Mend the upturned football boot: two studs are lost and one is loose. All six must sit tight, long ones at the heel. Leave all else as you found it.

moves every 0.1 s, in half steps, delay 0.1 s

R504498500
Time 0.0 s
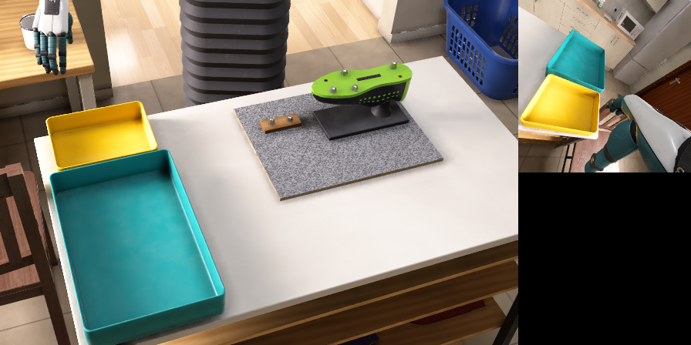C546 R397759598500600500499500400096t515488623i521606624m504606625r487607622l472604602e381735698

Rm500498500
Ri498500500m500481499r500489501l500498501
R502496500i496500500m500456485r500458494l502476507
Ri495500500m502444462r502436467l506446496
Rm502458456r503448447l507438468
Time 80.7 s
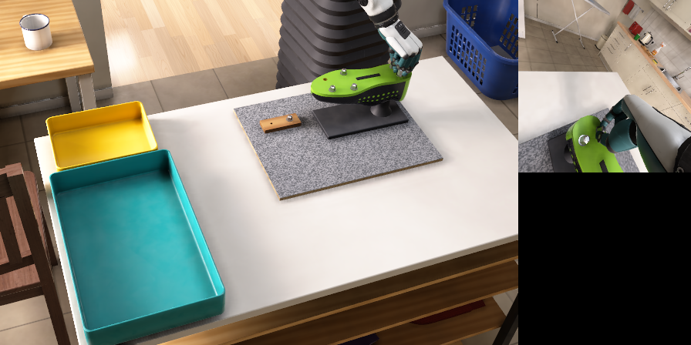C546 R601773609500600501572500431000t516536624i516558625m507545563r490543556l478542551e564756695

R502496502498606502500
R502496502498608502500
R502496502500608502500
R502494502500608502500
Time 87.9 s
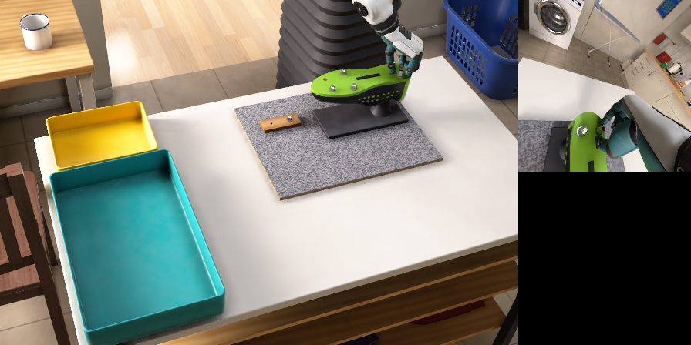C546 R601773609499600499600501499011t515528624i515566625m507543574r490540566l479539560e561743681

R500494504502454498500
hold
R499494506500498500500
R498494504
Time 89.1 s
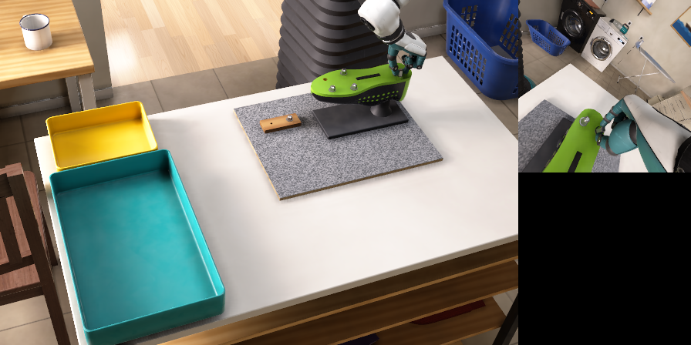C546 R601773609500600500595500532003t515533624i516559626m506543574r490540566l479538560e565732675

R500496504500556500500t500504500
R500498504498578500500t500503499i500495498m500500499r500500499
R500498504500594500500t501508498i501490497m500500497r500500497l500500498
R502498504500608500500t503511496i502485495l501500497
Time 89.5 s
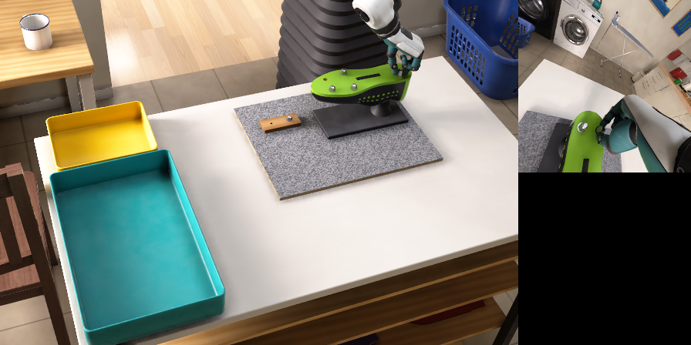C546 R601773609500600500599500484001t514534624i516558625m506544573r490540565l478539559e560746684

R502498504500614500500m500500497r500500497
R502498504500616500500t503511496m500500497r500500497l501501497
R500498504500616500500m500500497r500500497
R500496504500618502500m500500497r500500497l500500498
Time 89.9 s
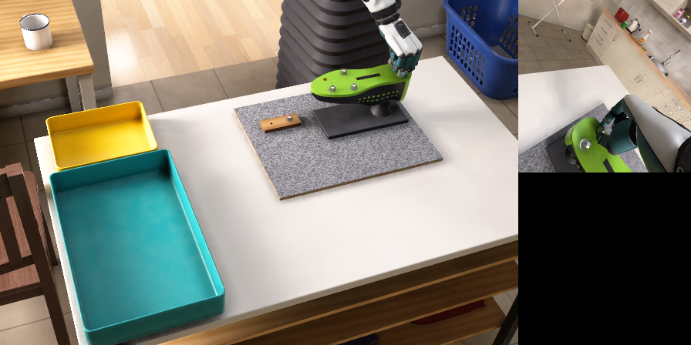C546 R601773609501600500558500419000t514535624i516557625m507544570r490540562l479540556e567757697

R500496504500618504500m500500497r500500497l500500498
R502498504500616504500
R502498504500616502500m500500497r500501497l500501498
R502496504500616502500
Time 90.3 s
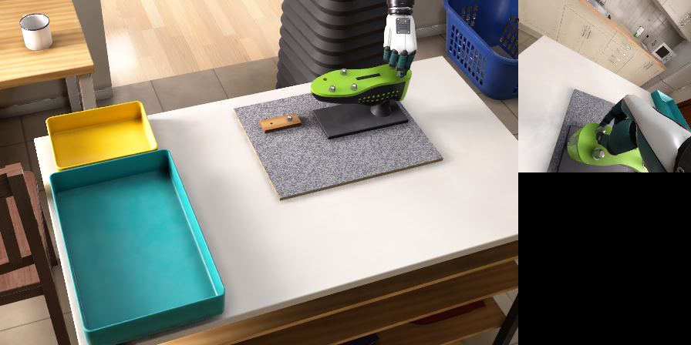C546 R601773609501600500481500402001t515535624i516557626m507544566r491540559l479540553e582755703

R502496504500616504500m500500497l500501498
R502496504502614504500m500501498r499501499
R502496504502608502500
R502496504502598502500
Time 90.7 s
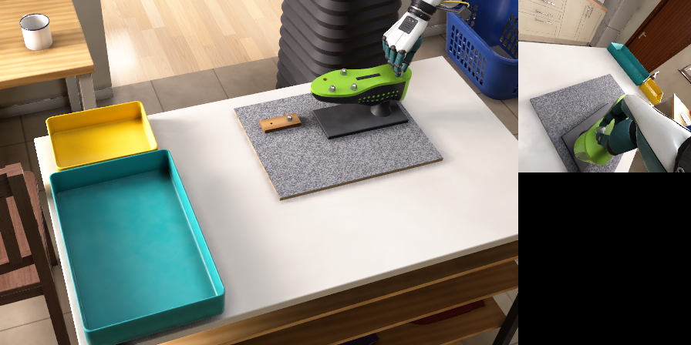C546 R601773609501600500417501444001t515535624i516557625m507545564r490542557l478541552e590743696

R502496504500574502500t502507498i501493498
R502496504500540502500t500501500i500499500
R500496504502504500500t501498500i500502500m500499500r501500500
R500496504502474500500t501496500i500504500
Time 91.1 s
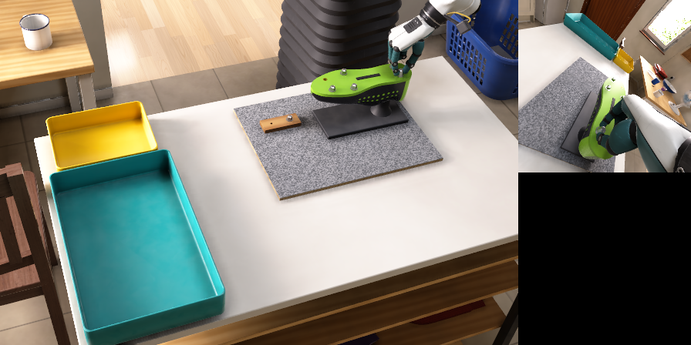C546 R601773609500600499404500473003t514534624i516559626m507545564r490542557l478541551e593734690

R500498504502446500500t501493500i499508499m500500502r500500502l500500502
R502498504502418500500t501493500m500498504r500499502l500499502
R500496504500398500500t500497501i499504500m500499507r500499506l500498505
R500496504498386500500m500500504r500499504l500500503
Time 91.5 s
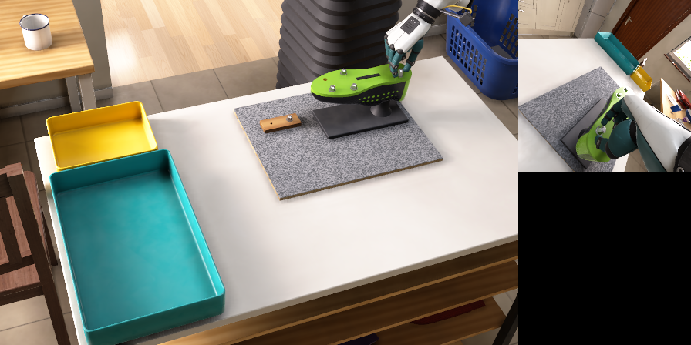C546 R601773609501600501429501430013t515527624i515566625m507543568r490541560l478540554e589747698

R500496504498384500500m500500503l500500503
R500496502498380500500t500501500m500500502r500500502l500500502
R500496502500380500500
R502496502500380500500m499500502r500500502l500500502
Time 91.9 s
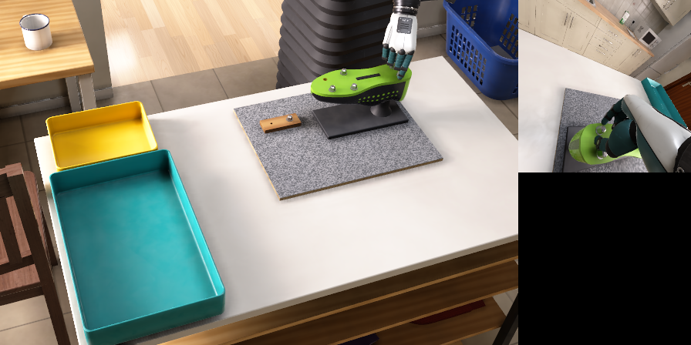C546 R601773609500600500502500400011t515528625i515566626m507543571r491540563l478540557e578757703

R502496502500380500500m499500502r500500502
R502496502500378498500m500500502r500500502l501499502
R502494502500380498500m500501502
R500494504502380498500
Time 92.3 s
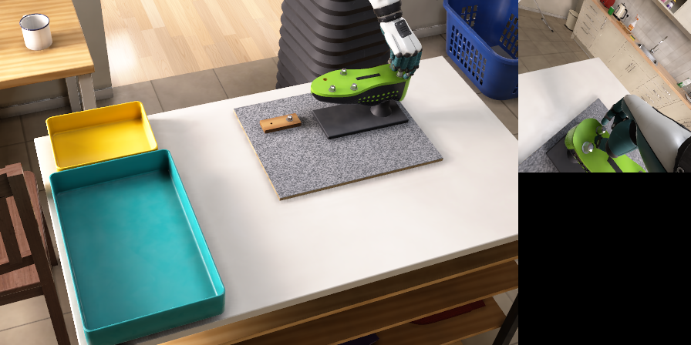C546 R601773609499600499576500435011t515528625i515566626m506543573r491540566l479539560e564755694

R500496504502382498500
R500494502502390498500
R500494504502398498500t500504500i500496500
R500492504502420498500t500505500i500494500
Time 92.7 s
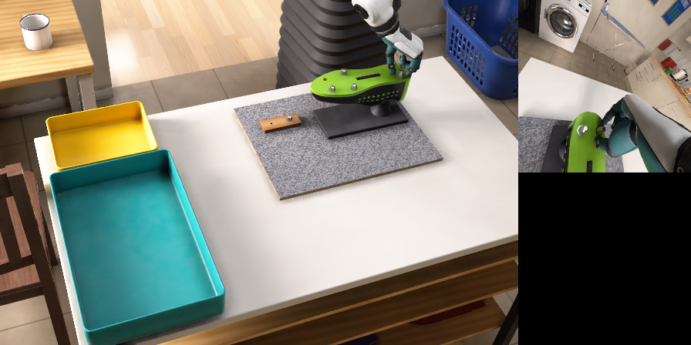C546 R601773609500600499600500506011t515529625i515565626m506543574r491540566l479539560e562741680

R500494504502448500500t500505500i501494500
R501494506500466500500t500505500i501494500
R499496506500470500500t500505500
R500496504500480500500t500504499i500496499
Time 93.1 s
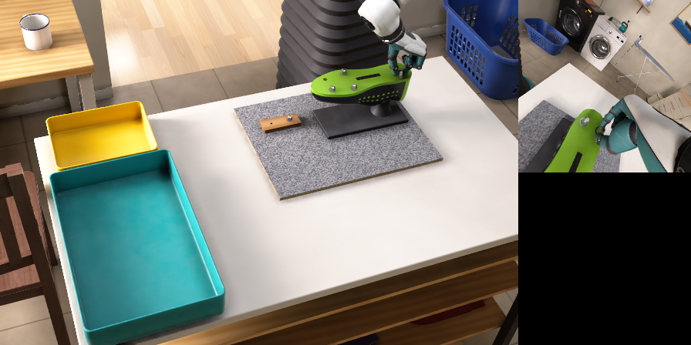C546 R601773609501600500593500536002t515534625i516559626m506543574r491540566l479539560e565731675

R500496504500494502500t501508497i501492497m500500498r499500498l500500498
R502498504500522502500t501511496i502488495m500500497r500500497l501500497
R500496502500550500500t501511496m500500497
R500496504500568500500t501513496i502488496m500500497r500500497l501501497
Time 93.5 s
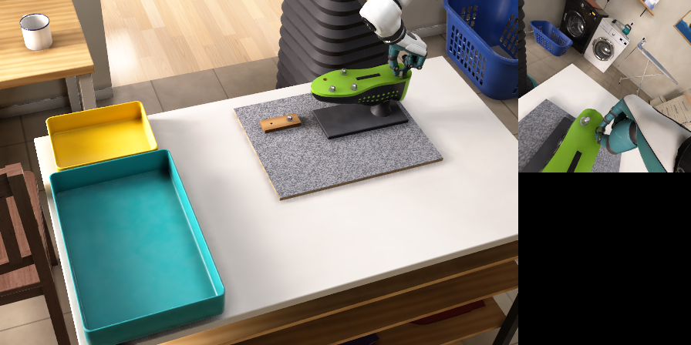C546 R601773609500600500597500525001t515534624i516557625m506544571r490540563l479539557e564735677

R500496504498582500500m500500497r500500497
R500496504498598500500m500500497l500500498
R500496502500612500500m500500497r500500497l500500498
R500496502500618500500
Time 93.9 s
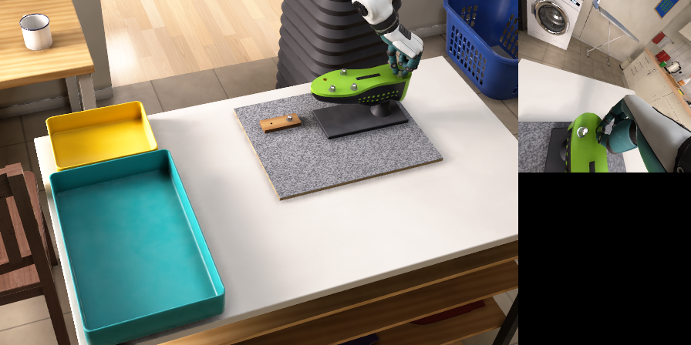C546 R601773609500600500592500461000t514535624i516558626m506544568r491540560l479540555e560751689

R502496502500620500500i502487495m500500497r500501497l500501498
R500496502500620500500
R500496502500620502500
R500496504500620502500t503512496m500501497r499501499l500501498
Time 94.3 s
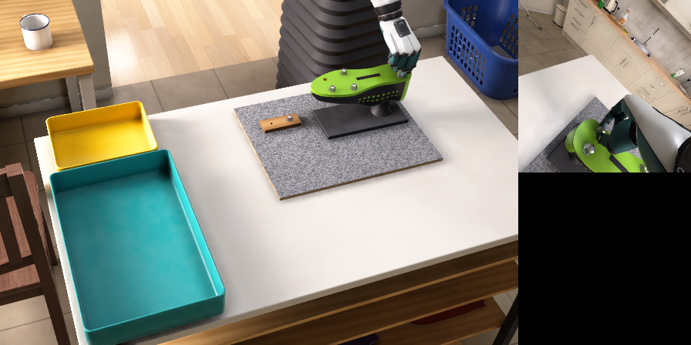C546 R601773609501600501533500406000t514535624i516557625m506544565r491541558l479540553e572758701

R500496504500618504500
R500496504500620504500
R502496504500618504500r500501499
R502496504500618502500
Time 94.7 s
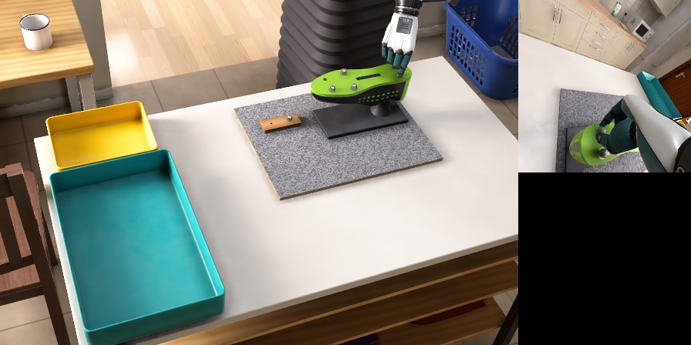C546 R601773609501600500453501411001t515535624i516557625m506545563r490542557l478541551e586752702

R502496504500612502500
R500496504500604502500
R502496504502592502500t501510497i501490497r500501500
R500496504500560500500t500504499i500496499
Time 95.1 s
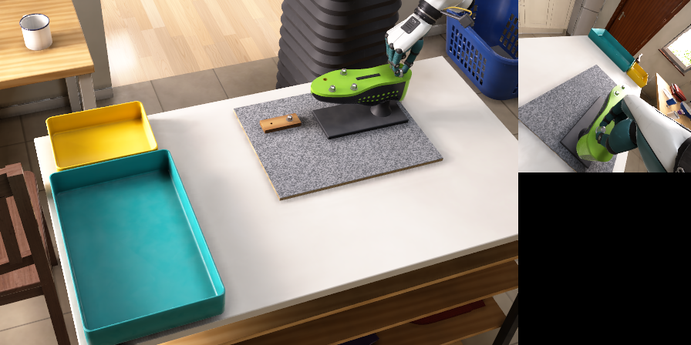C546 R601773609500600500407500464001t515535624i516557625m506545563r490542556l478541551e592737691

R500494504500524500500t500499500i500501500r500499500
R500496504500486500500t501497500i500503500r500499500
R500496504500460500500t501495500i500505500
R500498504500432500500t501493500i500507500m500500502r500498502l501498502
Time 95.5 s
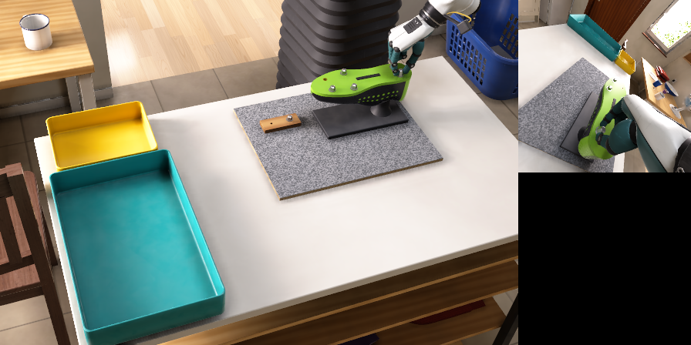C546 R601773609500600500407500463005t515532624i516560626m506545563r490542556l478541551e592737692

R500496504500408500500t500495500i499505500m500499507r500499506l500498505
R500498504500392500500t500498500m500499505r500499506l500499504
R500496502500384500500m500499507l500499503
R500496502498380500500m500500505r500500502l500501503
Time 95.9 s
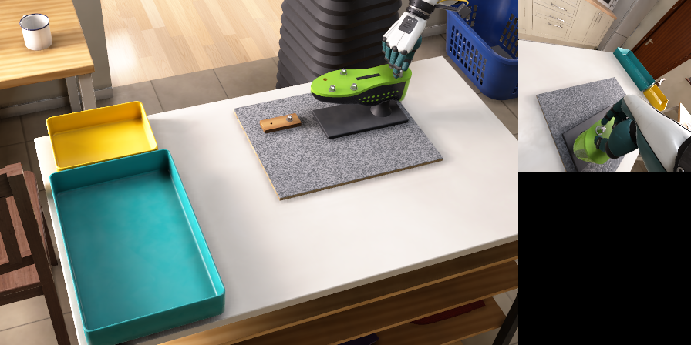C546 R601773609500600501453501412012t515528624i515566626m507544569r490540562l478539555e586752702

R500496502498380500500m500500505r500500502
R500498502500380500500r500500502l500500503
R502496502500380498500r500500502
R502496502500378498500r500500502
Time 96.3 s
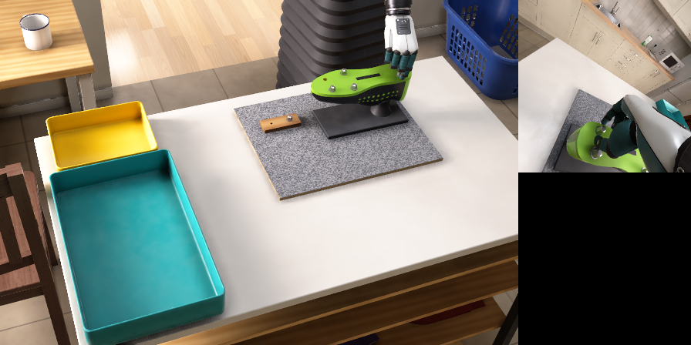C546 R601773609499600500533500406012t515528624i515566626m507544573r490540565l478539559e573758701

R502496504500380498500m500500501l501500501
R500494502500380500500
R500496504502380500500
R500496502502386498500
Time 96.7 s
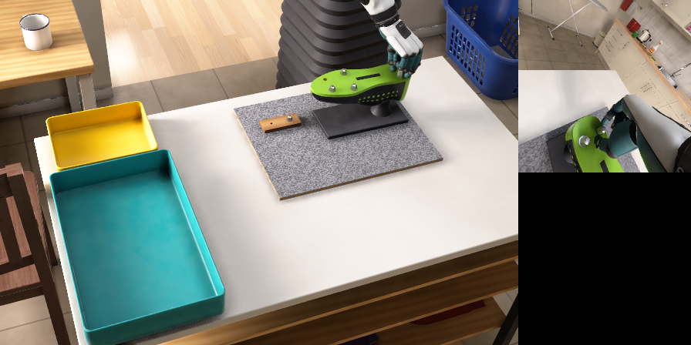C546 R601773609499600499592501461012t515528624i515566626m507543574r490540566l479539560e561751689

R500496504504392498500
R500494504502412498500
R500492504502448498500
hold
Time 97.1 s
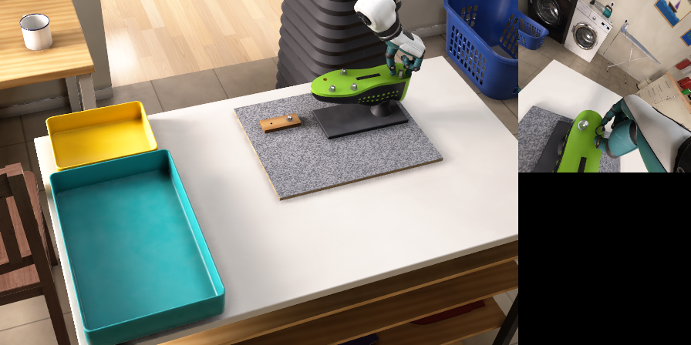C546 R601773609500600500598500519012t515528624i515566626m507543574r490540566l479539560e563737678

hold
hold
R500496504500492500500t500503500i501496500
R500498504500482500500t500505500i501494500
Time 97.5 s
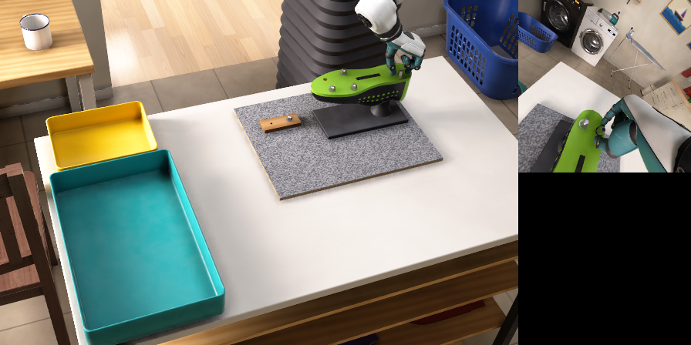C546 R601773609500600500598499522011t515528624i515565626m507543574r490540566l479539560e563736677

R502496502500474500500
R502496504500476500500t499504500i500494500
R502496504498486500500t500504500
R500498504498500502500t500504500
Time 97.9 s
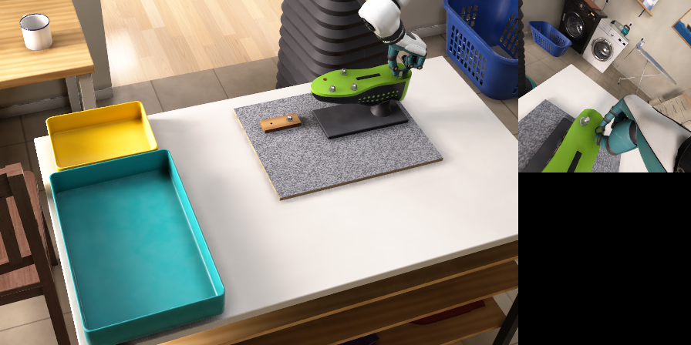C546 R601773609501600500593499536003t515533624i516558626m507544574r490540566l479539560e565731675

R498496504500528502500t500502499i500496498
R500498504500556500500t501506498i502491497m500500498r500500498l500500498
R500498504500574500500t501511496i502487495m500500497r500500497
R500496502500590500500t502512496l500500497
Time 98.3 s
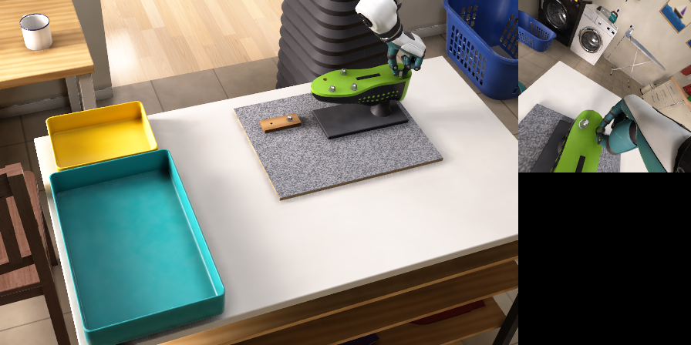C546 R601773609500600500600500505001t514534624i516557625m507544573r490540564l479539558e561741680

R500498502500606500500t502512496i502487495m500500497r500500497
R500496504498616500500m500500497r500500497l501500498
R500496504498618500500m500500497l501501498
R500496502500618500500m500500497r500500497l501501498
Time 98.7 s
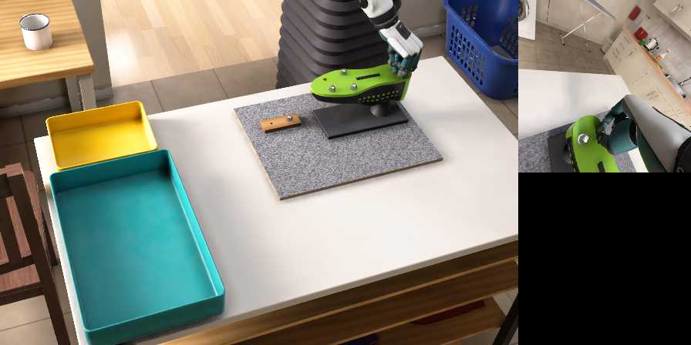C546 R601773609500600500576500435000t514535624i516557625m507544569r490540561l479540555e563755694

R500496502500618502500
R500496504500618502500t503511497m500500497r500500497l500500498
R500496504500618502500
R500496504500618502500m500500497r499501498l500500498
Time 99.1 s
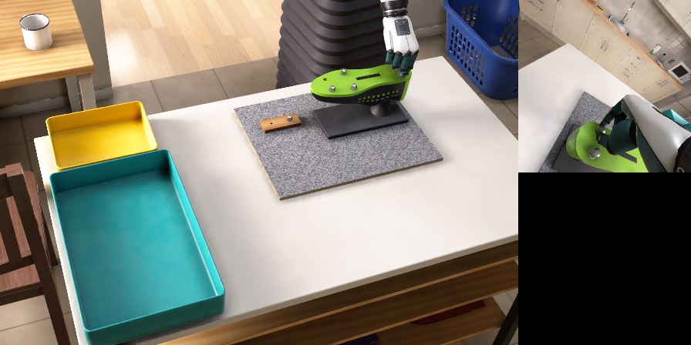C546 R601773609501600500504500400001t515535624i516557625m507544566r491540558l479540553e578757703

R500496504500618504500
R502498504500618504500
R502496504502616502500m500501498r500501499l500501499
R502496504500608502500
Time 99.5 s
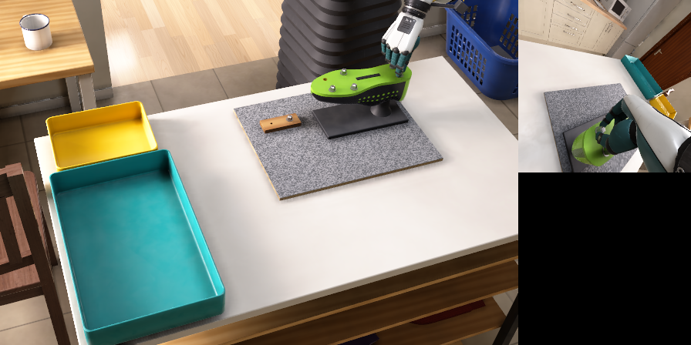C546 R601773609501600500430500428001t515535624i516557625m507544564r490541557l479541552e589747699

R502496504500598502500
R500496504500580502500t501507498i501492498
R500496504500546500500t500501500i500499500m500500501
R500496504500508500500t500498500i500502500
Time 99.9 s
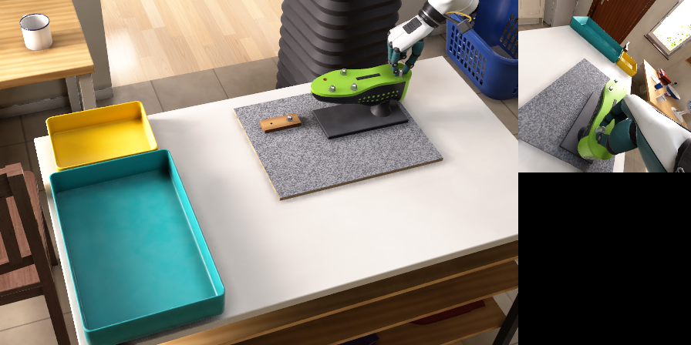C546 R601773609499600500403499474002t515534624i516557626m507545563r490542556l478541551e593733689

R500496504500476500500t501496500i500504500
R500498504500450500500t501494500i500507500m500499502r500499502l500499501
R502498504500422498500i499507500m500499505r500498503l500498504
R500498504500400498500t500497500m499500504r500499506l500499503
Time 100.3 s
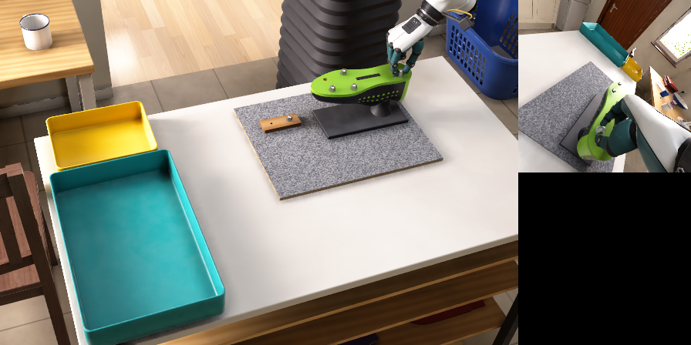C546 R601773609500600500416500446010t516529624i516564626m507544566r490540558l478540553e591742695

R500496502500386500500i499502500m499499505l501499506
R500496502500382502500m499501504r500499503
R500496502498382500500m500500502r500500502l501499504
R500496502498380500500m500500502r500500502l500500502
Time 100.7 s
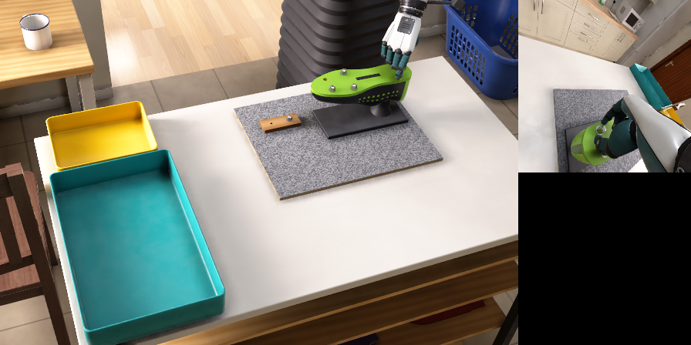C546 R601773609500600501480501402012t515528624i515566626m506544571r490539563l479539558e582755703

R500496502500380500500m500500502r500500502
R502496502500378500500r500500502
R502496502500380498500m500500502
R502496502500378498500m500500502r500501501
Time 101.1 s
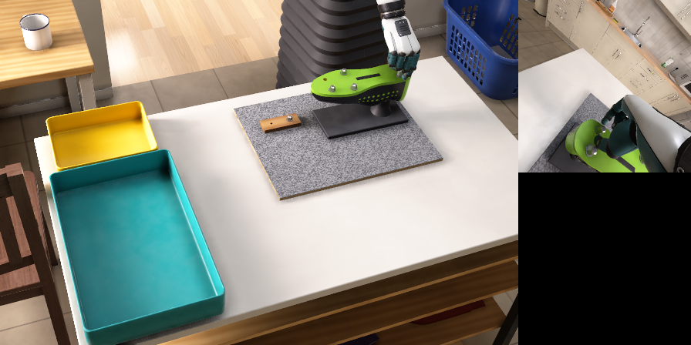C546 R601773609499600500558500419012t515528624i515566626m506544573r490540565l479539560e567757698

R500496504502378498500
R500496504502382498500
R500494504502388498500
R500494504502396498500t499502500i500496500
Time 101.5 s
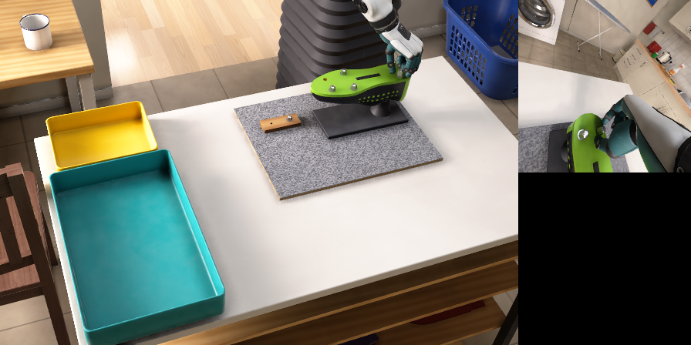C546 R601773609500600499599500487012t515528624i515566626m506544574r490540566l479539560e560746684

R500494504502418500500t500509500i501494500
R500494504502446500500t500504500i501493500
R501494506502462500500t500504500i501493500
R499494506500470500500i500497499
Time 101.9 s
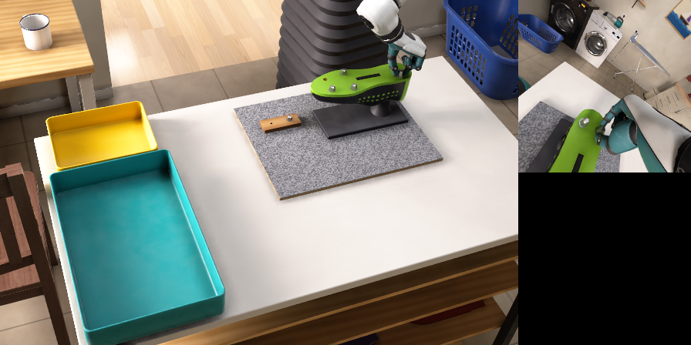C546 R601773609500600500595500531004t515533624i516559626m506544574r490540566l479539560e565733676

R500496504500480500500t501506499i501494498m500500499r500500499l500500499
Rt501511497i502490496m500500497r500500497l500500497
R500496502500518500500t501513496i502488496l501500497
R500496502500546500500m500500497r500500497
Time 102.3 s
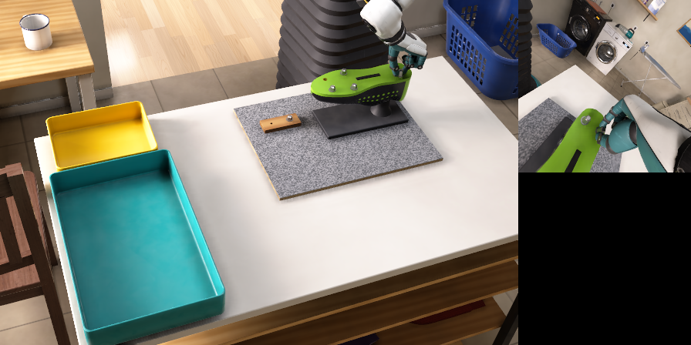C546 R601773609500600500594500535001t515535624i517557625m506544572r490540564l479539557e565731675

R500496504500566500500i501488496m500500497r500500497l501501498
R500496504498580500500m500500497l500500498
R500498504498598502500m500500497r500500497l500500498
R500498502500612502500t502512496m500500497r500500497l500500498
